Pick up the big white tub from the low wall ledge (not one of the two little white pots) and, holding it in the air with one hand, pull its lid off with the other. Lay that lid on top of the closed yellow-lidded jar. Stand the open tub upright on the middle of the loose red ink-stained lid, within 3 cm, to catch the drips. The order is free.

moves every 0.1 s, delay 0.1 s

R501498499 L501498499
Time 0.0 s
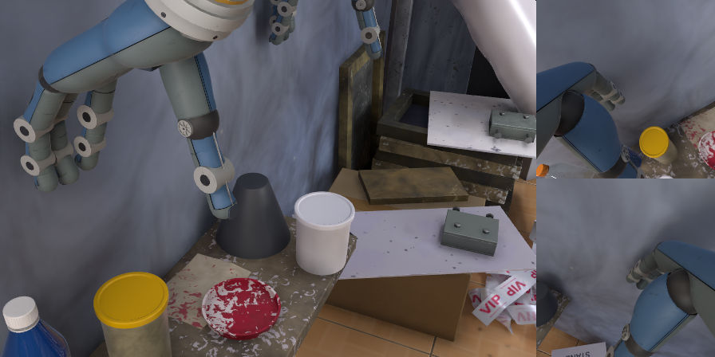C532 R524583502500600500410500544154t526483696i537667699m507668700r478668694e581413469 L466579378500600500590500456154t526517696i537333699m507332700r478331694e477419307

R502501496499501501500 L501499499500499500500
R505505492497503504500 L503500500500497500500
R510511487495505507500 L505501501501495500500
R514517483492507510500 L507502503501494500500
R517522479490509512500 L507503504501493500500
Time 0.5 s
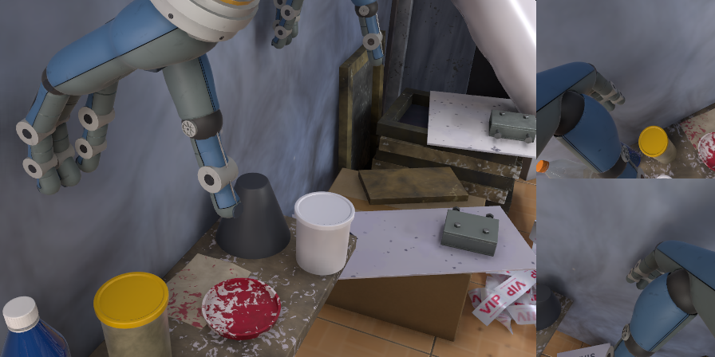C532 R525587499494600495412497548154t526483696i537667698m507668700r478668694e586418473 L468580379500600501592500461154t526517696i537333699m507332700r478331694e478420309

R520526476488511514500 L508504504501491500500
R522529473487512516500 L509505504501489500500
R522530472487513517500 L511506505501488500500
R523530471487513517500 L512506506501488500500
R523531471486512516500 L512506507501487500500e503521513
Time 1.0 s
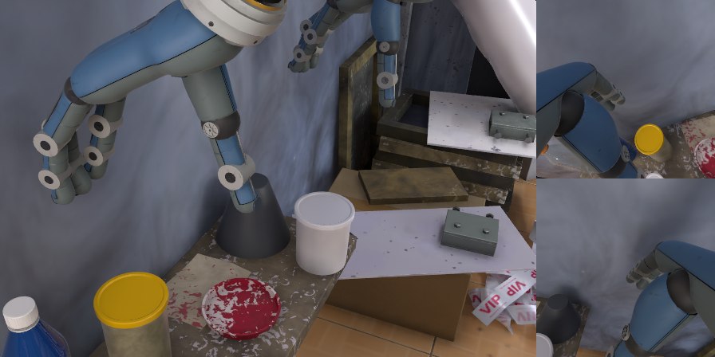C532 R532599488471594481423489563154t526483696i537667698m507668700r478668694e606438485 L471582382500600502597500476154t526517696i537333699m507332700r478331694e481424315

R523530472486512516500e534563511 L512506506501487500500e496529507
R522529473487512516500e512560504 L511506506502487500500e494530504
R521528474487512515500e491558499 L510506505502488500500e498527507
R521529473487511515500e477559495 L510506505502489500500e500524508
R520530472487511514500e471562491 L511506506501489499500e498526506
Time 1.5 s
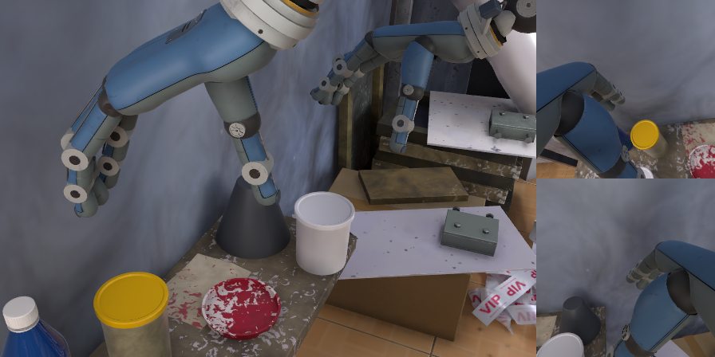C532 R540611476446580473439486578154t526483696i537667698m507668700r478668694e612462487 L476585385499600504600501495154t526517696i537333698m507332700r478331694e480433317

R520531471488511514500e468565486 L510506506501489499500e497528504
R519531471488511514500e468568481 L509506505501490500500e499528504
R518531470488511514500e469572476 L509505504502490500500e501523505
R517532469487511514500e472574471 L509504504502491500500e503519507
R516533469487511514500e484574468 L509503504501492500500e503519506
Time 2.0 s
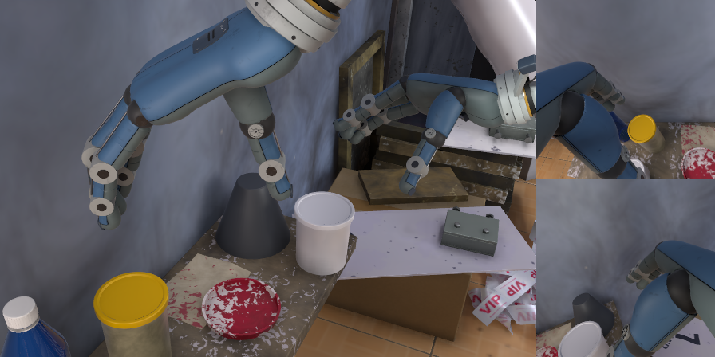C532 R547624465426560470455489589154t526483696i537667698m507668700r478669694e601491479 L480588387499600505599501511154t526517696i537333698m507332700r478331694e480442319

R513534468487511514500e498572468 L508503504501492500500e500520505
R510532470489511513500e512565470 L507503503501493500500e499522501
R505529473490511511500e515556471 L506503503501494500500e498523500
R497523479491509509500e510543475 L505502502501495500500
R489517485493507507500 L504502502501495499500
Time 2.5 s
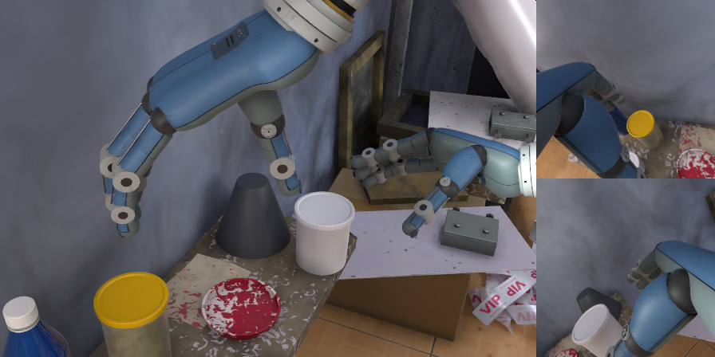C532 R549636453411539474471497596154t526483696i537667698m507668700r478668694e603518466 L483589389498600506598501521154t526517696i537333698m507332700r478331694e480450320

R484512490495505504500 L503501501
R482508493 L503501501501497500500
R486504495
L502499500500499500500
hold
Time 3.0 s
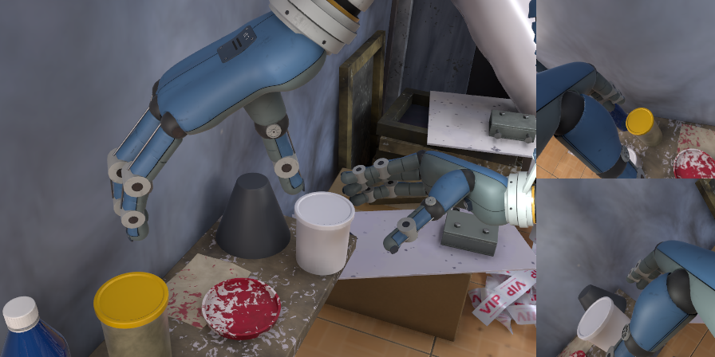C532 R543640451409534477475500597154t526483696i537667698m507668700r478669694e601524462 L483590390498600507597500525154t526517696i537333698m507332700r478331694e481452321

hold
hold
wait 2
R501497498 L500497498
hold
L500497498
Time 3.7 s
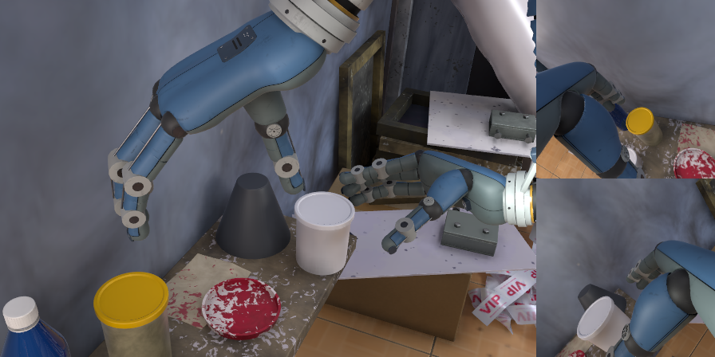C532 R543640450409535477475500597154t526483696i537667698m507668700r478669694e601523462 L483590390498600506597500525154t526517696i537333698m507332700r478331694e480452321

hold
hold
R484504497t500506502i500494501m500493500r500493500
R468510493501499501500t500511502i500488501m500488500r500488500
R454515489t500511502i500488501m500488500r500488500
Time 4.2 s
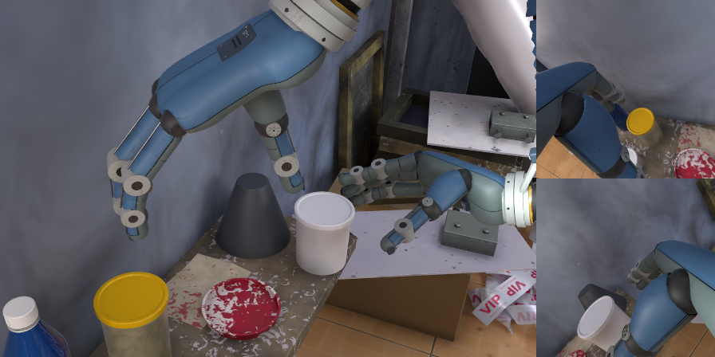C532 R539641450409534476475500597147t527488698i537660700m507662700r478662694e599524460 L483590390498600506597500525154t526517696i537333698m507332700r478331694e480451321

R452516488t500512500i500488500m500488500r500488500
R461512490t500510499i500488500m500488500r500488500
R472508492t500509499i500489500m500488500r500488500 L501498498
R485504495t500511500i500489500m500488500r500488500
Rt500513500i500488500m500488500r500488500
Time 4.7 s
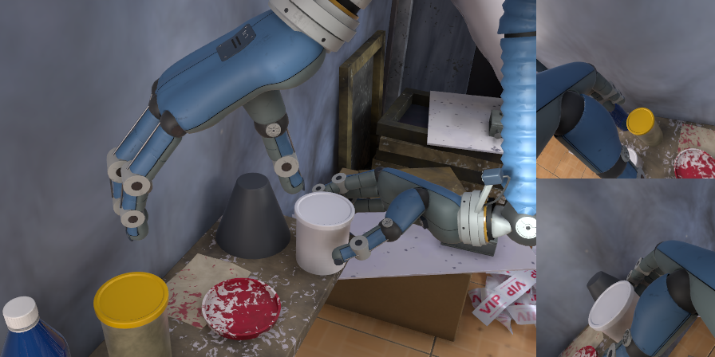C532 R524647446409533476474499597112t527504698i537642700m507643700r478643694e593529454 L483590390498600506597500525154t526517696i537333698m507332700r478331694e480451321

Rt500513500i500489500m500488500r500488500
Rt500511500i500489500m500488500r500488500
Rt500510500i500489500m500488500r500489500
Rt500510500i500501500m500501500r500495500
Rt500516499i500493499m500497499
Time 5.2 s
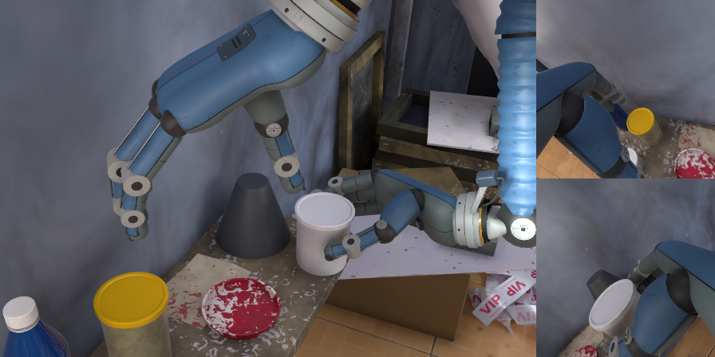C532 R523647446409534476474499597086t527517698i537629700m507629700r478626694e592529454 L483590389498600506597500525154t526517696i537333698m507332700r478331694e480451321

R500497499t502535495i500483498m500493498r500496499 L501499500
R500491500t503548491i499472496m500485497r500493499 L502500503
R500483500 L504501507
R499472498t504549489i500469495m501482497r501493499 L507503512
R495464494r501493499 L508504515e506521507
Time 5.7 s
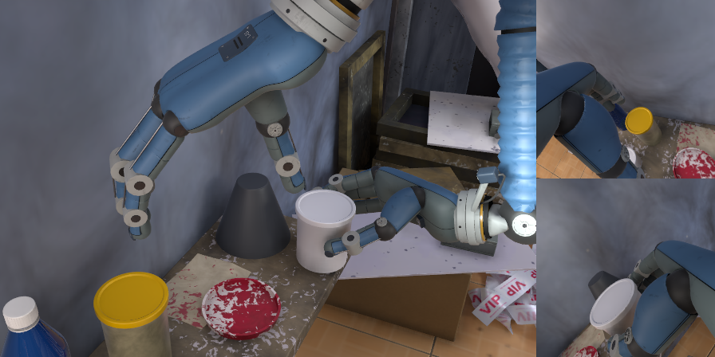C532 R523643446409535477475499597082t526521698i536629700m506630699r478626693e592526457 L484591392498600506597500525154t526517696i537333698m507332700r478331694e482453322

R487463482r501493499 L510506518e505529505
R477466470 L511507519e506530505
R468474458 L511507521e508531506
R463482453t503547490i499471496 L511507520e509532506
R462488451t503545491i499472496 L510506519e508530504
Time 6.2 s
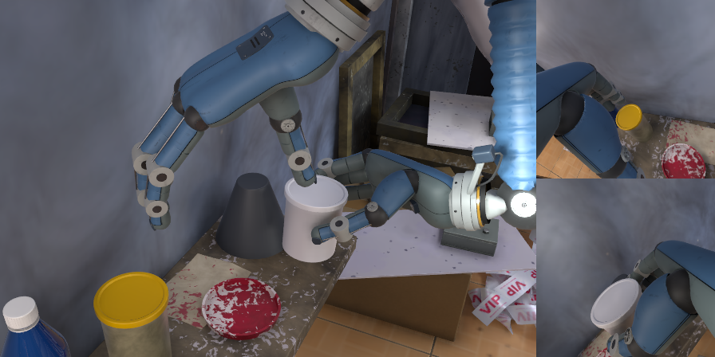C532 R514632434409535477475500597082t527521698i537629700m507629700r478625693e585519459 L488594400498600505597500525154t526517696i537333698m507332700r478331694e484464325

R463491453t503544491i499474496m500484497r500494500 L510506517e509528505
R467491456t502542492i500475496 L509505516e508526503
R471492461t502540492m501485497 L508505514502500500500e508523503
R475492466t502540493i500476497 L506504512e507518502
R478493471t502539493i500477497m501486497 L505502510
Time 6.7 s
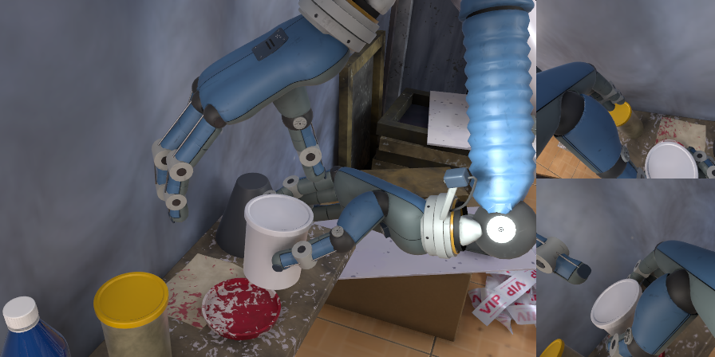C532 R500629417409534477475499597082t527521698i537628699m507629700r478625694e576522451 L492596407499600506597500525154t526517696i537333698m507332700r478331694e488473327

R482494476 L505502507e507513504
R486495481t502540493 L504501506e504513500
R492496487
Rt502542492i500476497m501485497
hold
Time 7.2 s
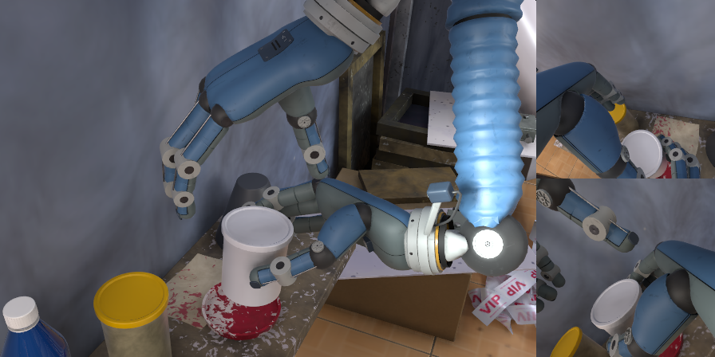C532 R494628409409534477475499597082t527520698i537628700m507629700r478625694e572524447 L493598410499600506597500525154t526517696i537333698m507332700r478331694e489477327

Rt502543491i500475496
hold
hold
L507511502498500505500t500492502i500508501m500508500r500508500e518524509
L513523504496501510500t500489502i500511501m500512500r500512500e533545514
L514533503496501509500t500490501i500513501m500512500r500512500e535555511
